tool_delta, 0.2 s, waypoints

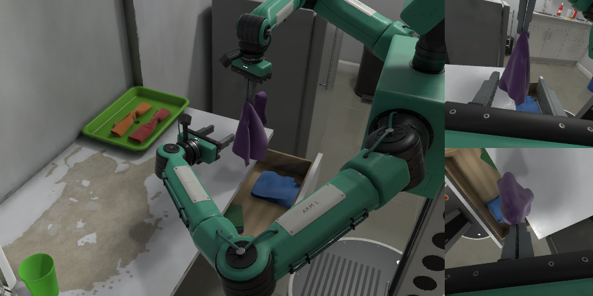R 86 688 1110, 1 100 0, -72 0 69, 2. L 0 733 987, 58 17 79, 81 0 -59, 60. Base. Camera 1692, 0 62 78, 100 -1 0

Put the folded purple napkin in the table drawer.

R499501493500500514502 L500500500 B500500500
